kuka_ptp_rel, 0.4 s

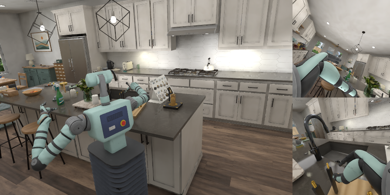R joints 34 76 -4 63 86 -51 76, 599 -637 178, 69 39 -61, 49 -87 0, 16, tips 13 20 104, 13 59 105, 5 37 62. L joints 10 52 19 140 53 -40 104, 441 245 308, 53 -84 -6, -78 -46 -42, 81, tips 13 10 103, 18 -89 104, 3 -89 105. Torso joints 257. Base. Camera -1086 684 786, 68 -66 -31, -71 -70 -6

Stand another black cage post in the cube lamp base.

R: PTP_REL {A1 1.79, A2 -1.62, A3 -1.07, A4 -1.70, A5 -1.22, A6 0.62, A7 -0.86}
R: GRIP(15.9)
L: PTP_REL {A1 0.04, A2 -0.03, A3 0.00, A4 0.11, A5 -0.04, A6 -0.14, A7 0.10}
SET_base({forward -0.3, left -0.1, turn_left 0.00})
